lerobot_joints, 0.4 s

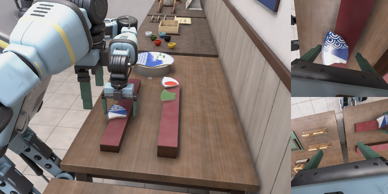R joints 142 56 -79 120 -61 109 -110, 376 -254 309, 0 0 -100, 0 100 0, 110. L joints 117 29 -101 122 84 -80 3, 381 79 40, 0 -1 -100, 100 -2 0, 110. Torso joints 398. Base. Camera 543 -831 625, -6 87 -49, 100 7 2
{"right_j1.pos": 142.0, "right_j2.pos": 56.3, "right_j3.pos": -78.9, "right_j4.pos": 119.8, "right_j5.pos": -61.2, "right_j6.pos": 109.4, "right_j7.pos": -110.2, "right_grip.pos": 100, "left_j1.pos": 117.1, "left_j2.pos": 28.6, "left_j3.pos": -101.1, "left_j4.pos": 122.0, "left_j5.pos": 83.6, "left_j6.pos": -80.0, "left_j7.pos": 3.0, "left_grip.pos": 100, "t1.pos": 397.7, "forward.pos": 0.0, "left.pos": 0.0, "turn_left.pos": 0.0}

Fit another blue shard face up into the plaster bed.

{"right_j1.pos": 142.0, "right_j2.pos": 56.3, "right_j3.pos": -78.9, "right_j4.pos": 119.8, "right_j5.pos": -61.2, "right_j6.pos": 109.4, "right_j7.pos": -110.2, "right_grip.pos": 100, "left_j1.pos": 117.1, "left_j2.pos": 28.6, "left_j3.pos": -101.1, "left_j4.pos": 122.0, "left_j5.pos": 83.6, "left_j6.pos": -80.0, "left_j7.pos": 3.0, "left_grip.pos": 63, "t1.pos": 397.7, "forward.pos": 0.0, "left.pos": 0.0, "turn_left.pos": 0.0}
